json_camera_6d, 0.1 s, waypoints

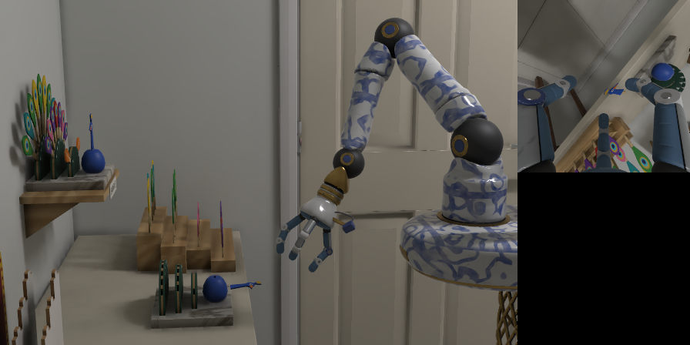R 85 192 1766, -51 86 -11, -80 -51 -33, 78, tips 0 -53 146, 38 22 147, -38 22 147. Base. Camera 1394, -1 -98 -20
{"arm": {"position": [0.085, 0.192, 1.766], "rotation": [0.334, 0.082, -0.939, -0.795, -0.510, -0.328], "gripper": 0.078, "thumb": [0.000, -0.053, 0.146], "index": [0.038, 0.022, 0.147], "middle": [-0.038, 0.022, 0.147]}, "base": [0.000, 0.000, 0.000]}

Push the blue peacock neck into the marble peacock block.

{"arm": {"position": [0.065, 0.195, 1.768], "rotation": [0.368, 0.076, -0.927, -0.738, -0.583, -0.341], "gripper": 0.059, "thumb": [0.000, -0.045, 0.146], "index": [0.027, 0.016, 0.147], "middle": [-0.028, 0.016, 0.147]}, "base": [0.000, 0.000, 0.000]}
